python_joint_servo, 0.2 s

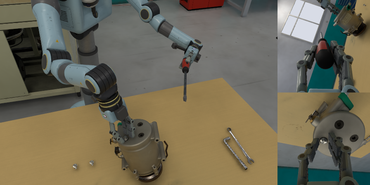R joints 48 37 63 34 -99 0, 595 -543 227, 27 4 -96, 25 96 11, 23. L joints 55 -9 21 97 -78 -4, 639 -83 253, 11 -98 14, -22 -17 -96, 30. Torso joints 461. Camera 851 -938 824, -35 67 -65, 88 47 1
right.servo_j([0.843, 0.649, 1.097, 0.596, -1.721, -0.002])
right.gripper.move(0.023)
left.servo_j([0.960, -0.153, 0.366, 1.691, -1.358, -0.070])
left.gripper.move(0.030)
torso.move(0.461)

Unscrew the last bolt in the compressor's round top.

right.servo_j([0.837, 0.650, 1.109, 0.595, -1.722, 0.558])
left.servo_j([0.957, -0.153, 0.372, 1.692, -1.359, -0.069])
left.gripper.move(0.001)
